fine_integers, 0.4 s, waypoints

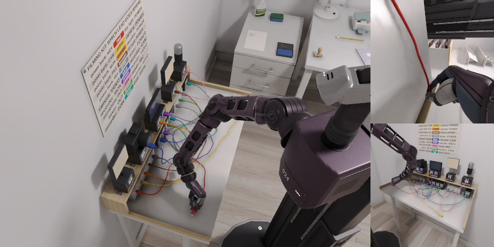R 329 -203 815, 50 53 -68, -73 68 -1, 0, tips 12 33 104, 14 52 106, 6 37 57, -8 34 51, -16 30 48. Base. Camera 556 296 2048, -22 -58 -78, -93 36 0
32867,-20285,81504,-9437,21581,4036,0,1195,3274,10368,1394,5155,10570,575,3657,5739,-794,3402,5149,-1638,3006,4810,0,0,0

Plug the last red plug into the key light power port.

37342,-23258,87056,-4024,22873,1759,0,1449,5091,9592,1592,3549,9960,569,3648,5807,-808,3415,5198,-1593,3002,4825,-3,-1,0
